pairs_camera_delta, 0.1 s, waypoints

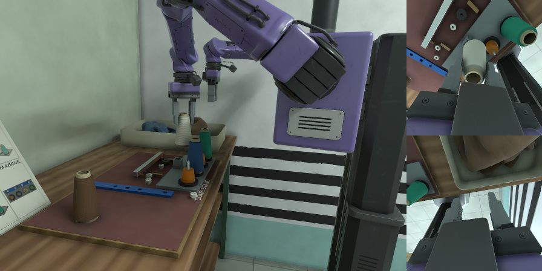R 41 -163 1135, -3 97 23, 21 -22 95, 50. L -65 -51 852, -3 97 23, 95 -4 30, 43. Base. Camera 341, 3 -97 -23

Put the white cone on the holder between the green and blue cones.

R: position x=+0 y=+1 z=+0 rotation rx=-0.2 ry=+0.3 rz=+0.2 | L: position x=+54 y=-5 z=+11 rotation rx=+0.7 ry=+0.1 rz=+0.1 grip=-6 | base forward=+0 left=+0 turn_left=+0.0
